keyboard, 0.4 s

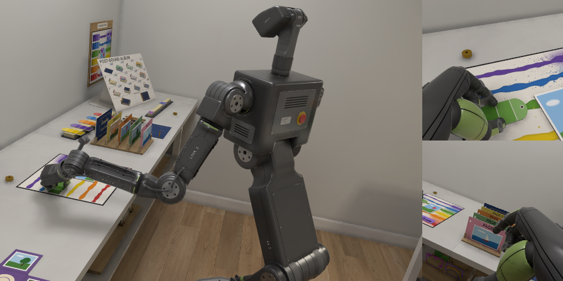R 80 503 1715, -42 82 -39, -90 -44 5, 50, tips 15 2 124, 15 91 125, 6 44 74, -10 40 66, -21 39 60. L -413 709 1237, 5 83 56, 99 1 -10, 10, tips 15 -29 125, 15 -65 126, 7 -45 63, -10 -43 57, -22 -42 52. Base. Camera 727, 6 36 93, 99 -16 0

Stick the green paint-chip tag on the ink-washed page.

R> d1 x1 L> f5 x10 thumb 1 -6 -2 index 1 7 -2 middle -1 0 0
